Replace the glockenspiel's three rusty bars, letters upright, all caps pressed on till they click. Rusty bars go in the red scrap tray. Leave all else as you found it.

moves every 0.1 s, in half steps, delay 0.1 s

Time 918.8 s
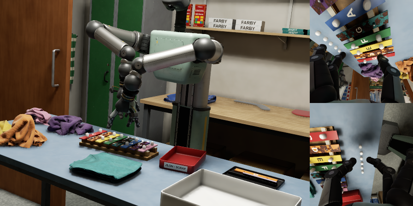C511 R468609739502600504546496589024t500478645i523602629m500520647r477602629e419506784 L465609694477591535416500446099t500559650i523417643m500443653r477421646e553515674

Lt500511496m500487495
Lt500506498
R499498504 Lt500501499i500503501m500496498r500500499
R482494517500504500500 L499498503499496498500t500496499i500505500m500503499r500504500
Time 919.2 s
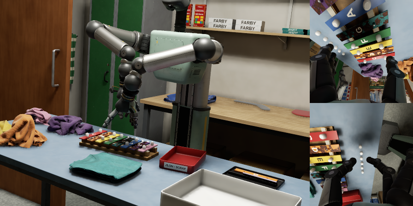C511 R468609740502600504546496589024t500478645i523602629m500520647r477602629e419506784 L465609694477591535416500446126t500576645i523426646m500427647r477427647e553515674

R460490532498510501500 L497500503501492496500t500492500i500508500m500508500r500508500
R433486550498518501500 L494500506500486494500t500490500i500510500m500510500r500510500
R414482565498524501500 L491500510499482492500t500490500i500511500m500510500r500511500
R406480572498526501500e448488608 L491500510501478489500t500491500i500511500m500510500r500511500
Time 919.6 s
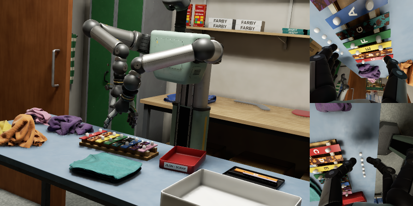C511 R457607747502600503555497584024t500478645i523602629m500520647r477602629e413506793 L464610694477591534420503439113t500567646i523436647m500436647r477436647e552516674

R403480575500526500500e456486614 L488500508500472487500t500493500i500511500m500510500r500511500
R404478572501526502500 L488500508501468485500t500494499i500511500m500510499r500511500
R406480572501528502500 L487502506501466485500t500494499i500511500m500510499r500511500
R404478572499528503500 L485502507501464483500t500493500i500511500m500510500r500512500
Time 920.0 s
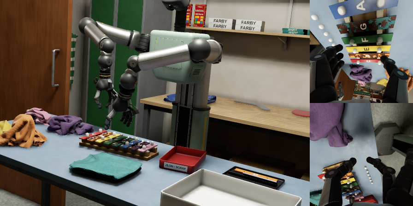C511 R433602764502600502572498569024t500478645i523602629m500520647r477602629e402503824 L461610696480594529439512422090t500557645i523450647m500450647r477451647e547517675

R404478572499526503500 L486500509501464483500t500492500i500511500m500511500r500512500
R404480572501526502500e498504602 L484500510501464483500t500491500i500512500m500512500r500512500
R406480572501526502500e506502593 L486502509499464485500t500490500i500512500m500512500r500512500
R409478569499526503500 L485502507499462485500t500490500i500512500m500512500r500512500
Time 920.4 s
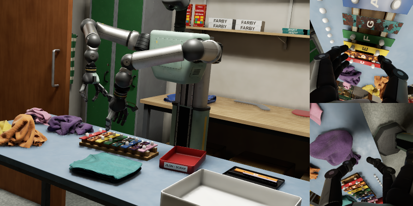C511 R412598780501600500585499553024t500478645i523602629m500520647r477602629e401505849 L457611698485596525464518408069t500549645i523464647m500462647r477464647e541518677

R414480565499526503500 L487502506498462488500t500490500i500512500m500512500r500512500
R429484553501520502500 L487502506498462488500t500491500i500511500m500512500r500511500
R451488537501514502500 L487502506498462488500t500490500i500506500m500505500r500505500
R477492518501508502500 L487502506498462488500t500489500i500505500m500505500r500504500
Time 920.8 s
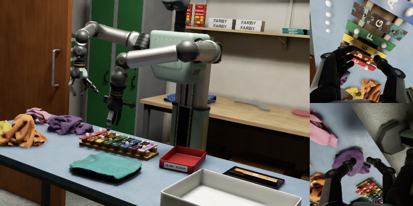C511 R396595792501600499592500540024t500478645i523602629m500520647r477602629e404508863 L454611699487597520494519402046t500539645i523476647m500475647r477477647e535520680

R494496506 L487502506496462489500t500488500m500503500
L485500507496462489500t500487500m500503500
L488500508498462488500t500490497i500506498m500506498r500506498
L488502508497460491500t500498500i500500499m500501500r500501500
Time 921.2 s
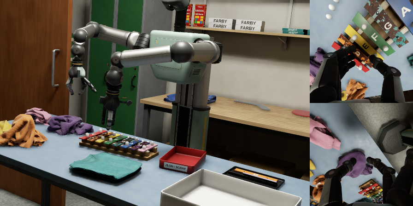C511 R395595792500600500592500539024t500478645i523602629m500520647r477602629e404508863 L451612700491598515520517404032t500527646i523478647m500478647r477478647e530521682

L485502507495460491500t500498500i500499500r500499500e467492520
L486502509495460491500t500491498i500502500m500503500r500503500e465482520
L487500506496462493500t500479492i500509497m500510497r500509497e470490518
L488502508496462493500t500499500i500499500m500499500r500499500e472500518
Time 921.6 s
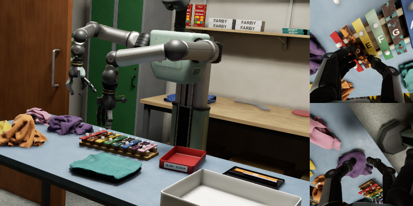C511 R395595792500600500592500539024t500478645i523602629m500520647r477602629e404508863 L447613702494599510549512414023t500521644i523480646m500480646r477481646e524520686

L488502508494460494500t500505502e470494523
Re499494492 L488500508494460494500i500494502e467492526
L487500506494462494500e468498524
L491504505496466495500e472498524
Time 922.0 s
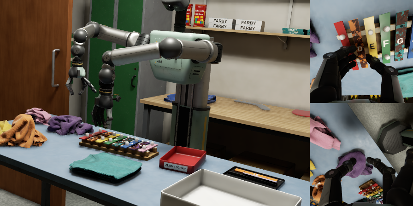C511 R395595792500600500592500539024t500478645i523602629m500520647r477602629e404508863 L444613703496600504572505431024t500521644i523479646m500479646r477480646e518518691

L493506504496470495500e471496527
L495504504496476495500e477500520
L497506503497480497500
L499510504497484499500
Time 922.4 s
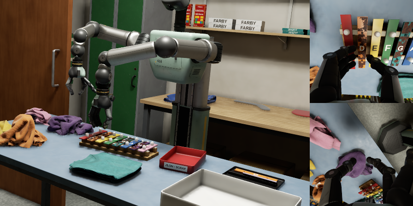C511 R395595792500600500592500539024t500478645i523602629m500520647r477602629e404507863 L442615704500600501585501448026t500522645i523479646m500479646r477479646e513517695

L501506502498490501500
L502504499498494501500
hold
L503500501500500500500
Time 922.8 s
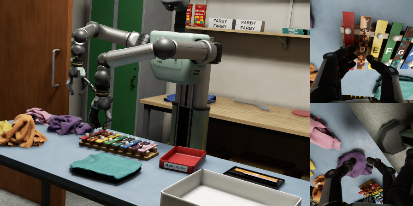C511 R395595792500600500592500539024t500478645i523602629m500520647r477602629e404508863 L442616704500600499589500454026t500523645i523479646m500479646r477479646e511519696

hold
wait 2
R504496499 L504496499
R503494497 L506496498
hold
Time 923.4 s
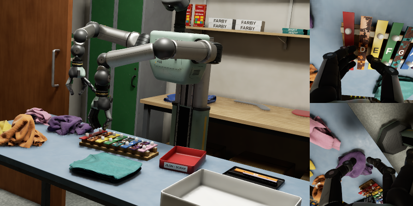C511 R395595792500600500592500539024t500478645i523602629m500520647r477602629e404508863 L442616704500600500589500454026t500523645i523479646m500479646r477479646e511520697

hold
R504498501
hold
L504506501
L509524503
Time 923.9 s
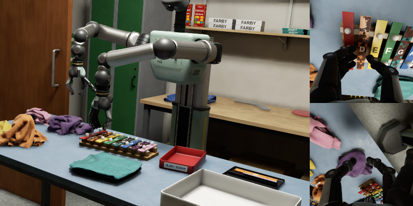C511 R395594792500600500592500539024t500478645i523602629m500520647r477602629e404508863 L442617704500600500589500454026t500523645i523479646m500479646r477479646e512520696

L510536505
L508536504
L504528501
L504524501
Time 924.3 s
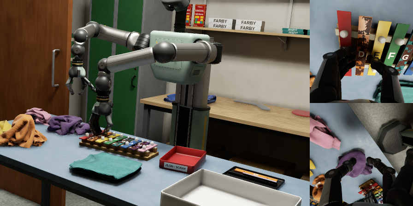C511 R395594792500600500592500539024t500478645i523602629m500520647r477602629e404508863 L443624705500600500589500454026t500523645i523479646m500479646r477479646e512523696

L504516501
L504508501t500501500
L504504501
hold
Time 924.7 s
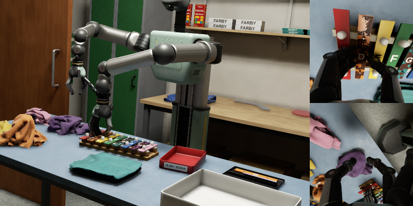C511 R395594792500600500592500539024t500478645i523602629m500520647r477602629e404508863 L443626705500600500589500454025t500522644i523479646m500479646r477479646e511526696

Lt500502501m500499501r500499501
Lt500501500i500502500m500502500
Li500504500m500504500
Lm500499500r500499500
Lt500495499i500502500m500502500r500502500
Lt500478491i500510496m500511496r500511496
Lt500464480i500519492m500519493r500520493
Lt500460474i500523490m500523490r500523490
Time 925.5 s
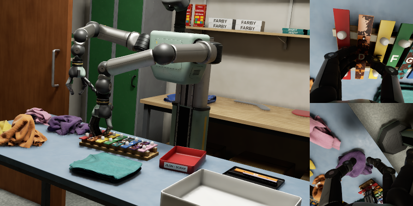C511 R395594792500600500592500539024t500478645i523602629m500520647r477602629e404508863 L443626705500600500589500454020t500519644i523482646m500481646r477481646e511526696

Lt500468480i500520492m500520492r500520492
hold
Lt500467479
Lt500467478i500519492
hold
Lt500466477m500519492r500519492
L504502501
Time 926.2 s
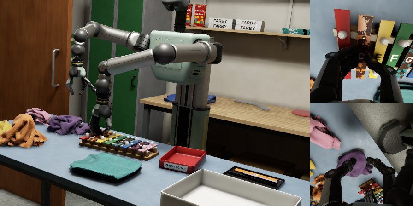C511 R395594792500600500592500539024t500478645i523602629m500520647r477602629e404508863 L443626705499600500589500454011t500514642i523486645m500486645r477486645e512525696

L504492501
L504482501
L504474501
L504468501
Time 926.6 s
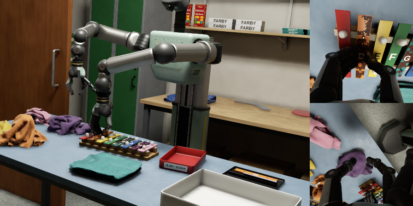C511 R395594792500600500592500539024t500478645i523602629m500520647r477602629e404508863 L443624705500600500589500454011t500513642i523485645m500485645r477485645e512525696

L504458501
L515458495e507464496
L537468485500498500500e526456478
L569482473e552466459
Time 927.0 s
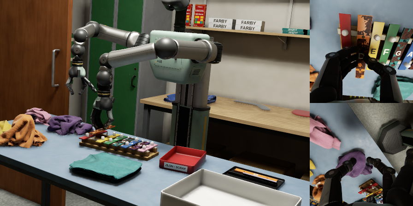C511 R395594792500600500592500539024t500478645i523602629m500520647r477602629e404507863 L445616704500600499589500454011t500513642i523485645m500485645r477485645e513519695

L599494460502496499500e579484442
L615496453502494499500e600492434
L621498451500494500500e607496441
L621498451500496500500e610494450
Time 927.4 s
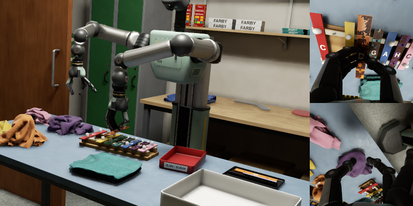C511 R395594792500600500592500539024t500478645i523602629m500520647r477602629e404507863 L466614695500600500590500457010t500513642i523485645m500485645r477485645e530514683

L619498451500496500500e609492461
L617498452500496500500e609492472
L619498451501496497500
L619498451501494497500
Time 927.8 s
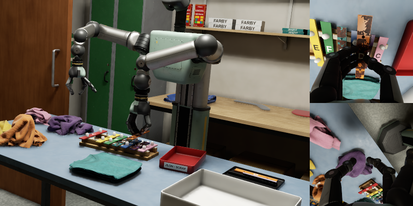C511 R395594792500600500592500539024t500478645i523602629m500520647r477602629e404508863 L494614682500600500592500460010t500513642i523485645m500485645r477485645e561512673

L620498449500494500500
L619500451500496500500e613502502
L619500451500496500500
L614498451500494500500
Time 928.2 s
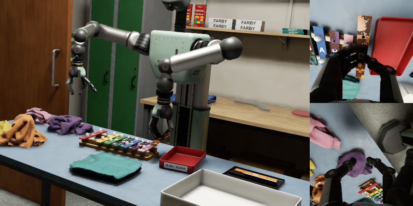C511 R396594792500600500592500539024t500478645i523602629m500520647r477602629e404507863 L517614672500600500593500464010t500513642i523485645m500485645r477485645e581512672

L615500453
L598506459499496498500
L565524474
L532528489
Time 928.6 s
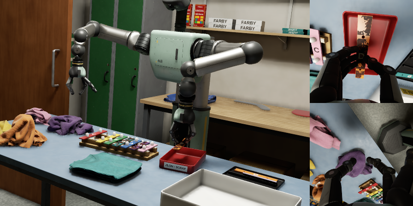C511 R396594792500600500592500539024t500478645i523602629m500520647r477602629e404507863 L540617662500600500594500467010t500513642i523485645m500485645r477485645e606517678

L509516497
L500502500
hold
hold
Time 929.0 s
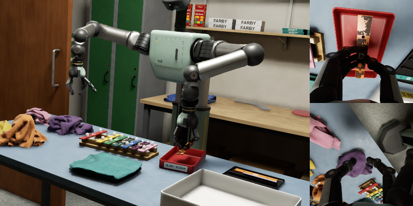C511 R395594792500600500592500539024t500478645i523602629m500520647r477602629e404507863 L541619662501600500594499467010t500513642i523485645m500485645r477485645e606518678

hold
hold
L499498503
hold
L499498503
